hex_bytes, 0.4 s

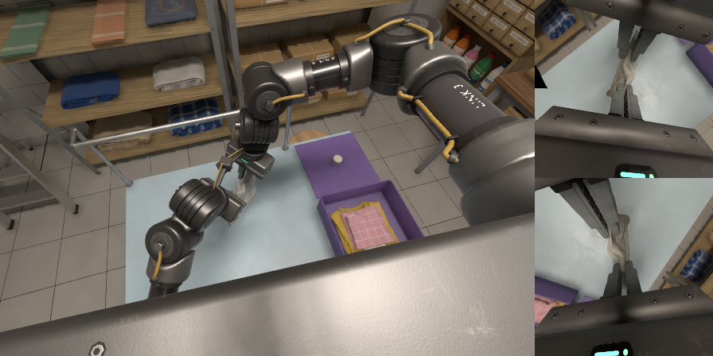R -62 581 340, -21 98 -1, -83 -17 53, 9. L -94 581 281, 15 85 50, 83 17 -53, 3. Base. Head -12 60. Camera 797, 0 87 50, 100 0 0

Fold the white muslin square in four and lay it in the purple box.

7F77FA801800800800F3F8038048067F180981BF478008005AE800800
